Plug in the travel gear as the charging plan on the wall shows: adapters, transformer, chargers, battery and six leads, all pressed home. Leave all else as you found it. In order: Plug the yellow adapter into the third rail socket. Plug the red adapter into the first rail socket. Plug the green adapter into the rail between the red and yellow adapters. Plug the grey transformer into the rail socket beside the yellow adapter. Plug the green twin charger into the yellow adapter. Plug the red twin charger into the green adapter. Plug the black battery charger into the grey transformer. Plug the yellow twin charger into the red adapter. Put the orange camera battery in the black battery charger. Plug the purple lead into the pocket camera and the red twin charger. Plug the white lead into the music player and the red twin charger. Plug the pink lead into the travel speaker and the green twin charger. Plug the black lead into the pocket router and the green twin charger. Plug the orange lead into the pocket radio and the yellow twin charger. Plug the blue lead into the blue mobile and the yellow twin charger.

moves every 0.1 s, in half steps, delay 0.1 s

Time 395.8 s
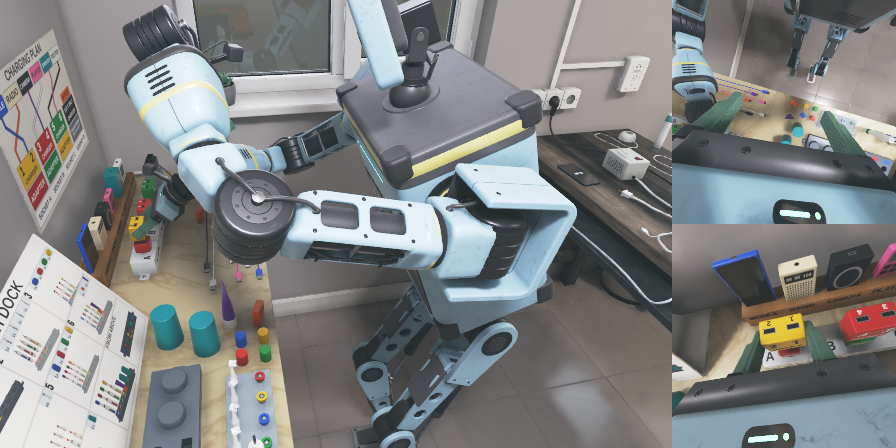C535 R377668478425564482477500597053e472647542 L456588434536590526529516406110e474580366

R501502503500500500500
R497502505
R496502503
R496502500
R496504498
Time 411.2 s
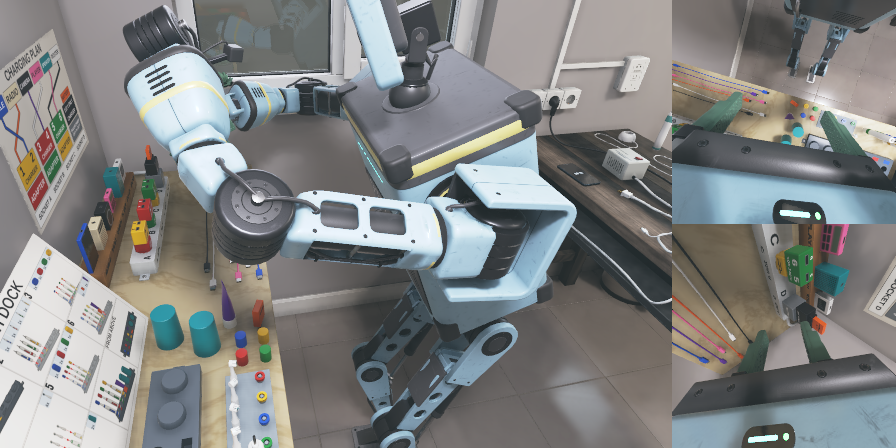C535 R393650540443575534419457459046e483615572 L456588434536590526529516406110e474580366

R558504457560454462500
R566504452549464468500
R574506443534474476500
R584510432521484484500e478510481
R589512425e471498477
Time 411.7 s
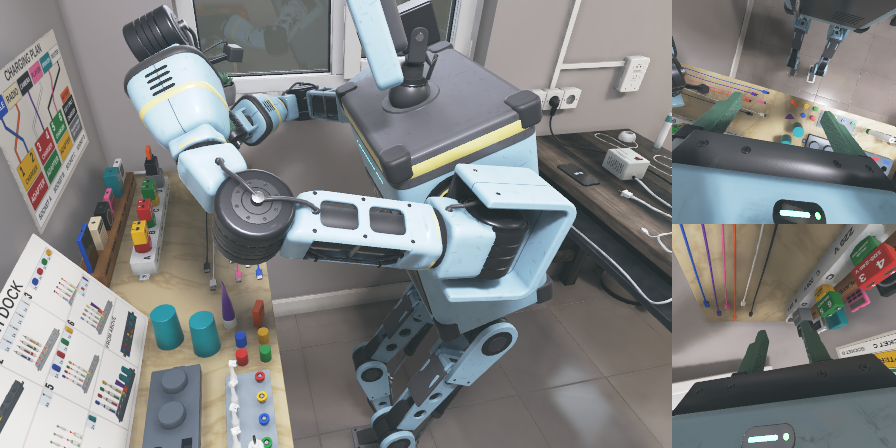C535 R412651526448571548432500426046e478618568 L456588434536590526529516406110e474580366

R586512428e466486475
R569510440e461468475
R557510452e457448475
R545508462e459446474
R535506473e469456476
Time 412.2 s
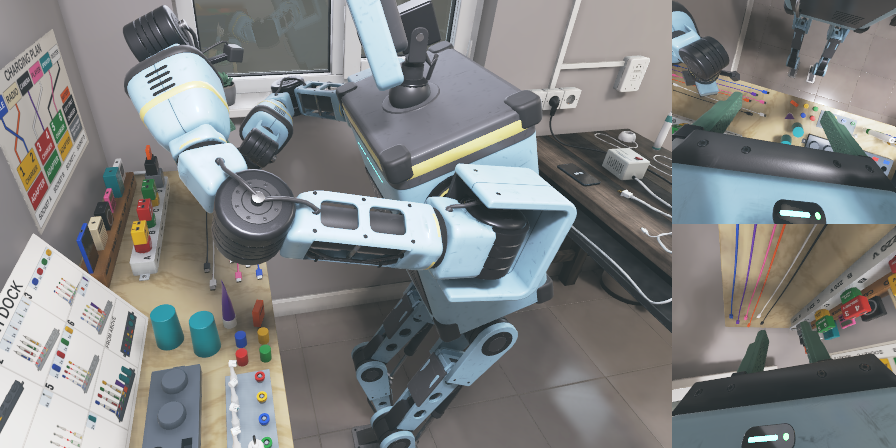C535 R430654511448571548433501426046e468608561 L456589434536590526529516406110e474580366

R522504482e480472481
R511504492
R501502498501500498500
hold
R500500500
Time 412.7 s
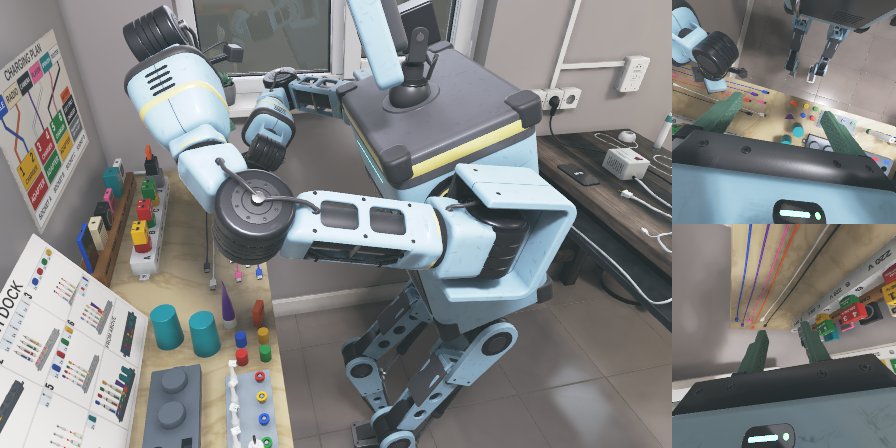C535 R433654509449571548433502426046e465605559 L456589434536590526529516406110e474580366

B502499497
B507496488
B514492474
B521487461
B527482450
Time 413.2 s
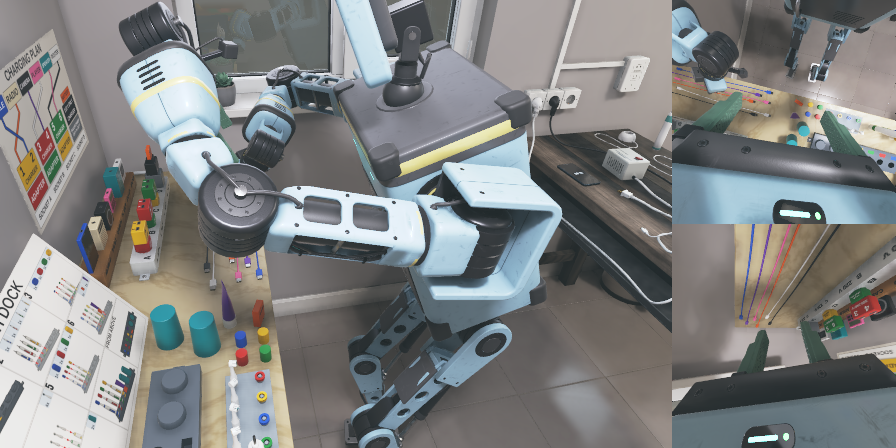C535 R432654522453571553426502432046e467605567 L448588445538590523521516404110e463580374

B532478440
B535476432
B538475428
B539473426
B539473426
